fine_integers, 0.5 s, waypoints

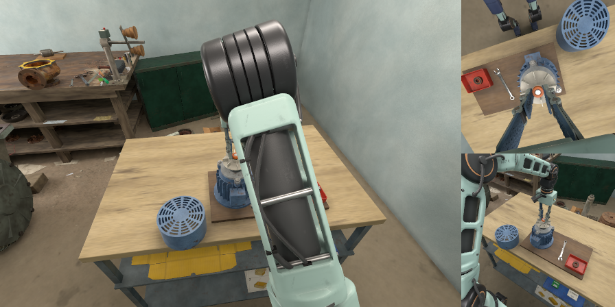R 571 42 227, -1 -1 -100, 1 100 -1, 26. Base. Head -7 40. Camera 4 125 709, 76 -9 -65, -11 -99 0
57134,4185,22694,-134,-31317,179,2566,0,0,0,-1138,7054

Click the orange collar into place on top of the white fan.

57245,4277,22894,-134,-31316,180,4186,-1,3,0,-1131,7036
